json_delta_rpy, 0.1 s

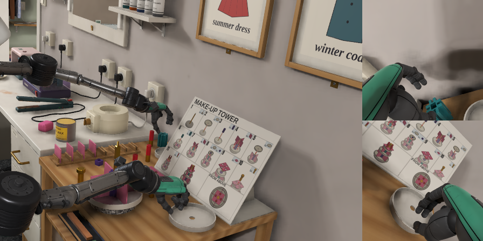R 646 -254 797, 34 7 -94, 91 20 35, 13, tips 15 33 125, 23 61 125, 7 61 126, -10 40 66, -22 39 59. L 820 308 828, 38 9 -92, -81 -44 -38, 52, tips 15 -13 125, 24 -80 125, 7 -80 126, -10 -40 66, -21 -39 60. Base. Camera 171 -1254 1432, 40 86 -32, 92 -38 11

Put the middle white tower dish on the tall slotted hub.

{}
